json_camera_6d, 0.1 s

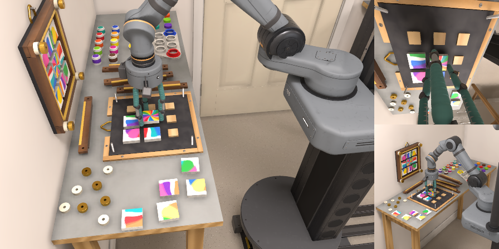R -119 -28 988, 0 72 69, 62 -54 57, 59. Camera 700, 0 -72 -69
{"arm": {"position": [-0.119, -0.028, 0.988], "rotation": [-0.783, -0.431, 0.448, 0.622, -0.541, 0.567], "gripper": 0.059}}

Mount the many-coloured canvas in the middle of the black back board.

{"arm": {"position": [-0.118, -0.026, 0.988], "rotation": [-0.785, -0.428, 0.447, 0.619, -0.542, 0.568], "gripper": 0.051}}
